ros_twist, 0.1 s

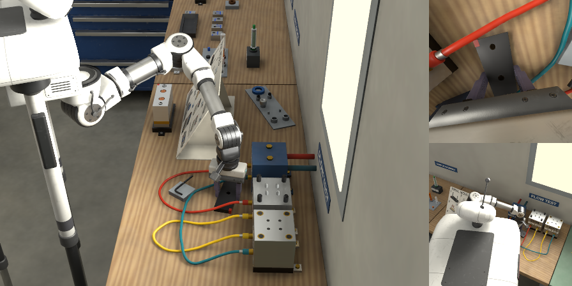R 623 -228 14, 0 -1 -100, -83 55 0, 56. Base. Camera 157 -1522 1230, 25 77 -59, 95 -32 -1

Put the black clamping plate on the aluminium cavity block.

twist: {linear: {x: -0.030, y: 0.023, z: 0.004}, angular: {x: 0.03, y: 0.02, z: -1.13}}
gripper: {position: 0.046}
cmd_vel: {linear: {x: 0.000, y: 0.000}, angular: {z: 0.00}}
